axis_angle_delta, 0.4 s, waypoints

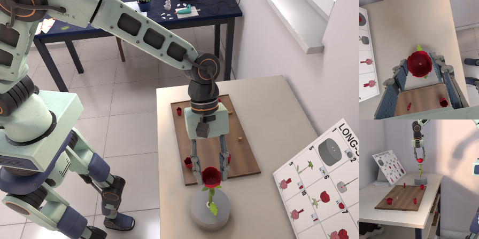R 586 -59 1029, 14 -39 -91, -94 -34 0, 50. Base. Camera 624 -424 1629, -19 66 -73, 98 20 -8

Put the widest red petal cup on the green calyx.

position: 0.0 0.0 -1.0; rotation: 0.57 -0.45 0.68 0.3; gripper: 4.5
base: 0.0 0.0 0.0
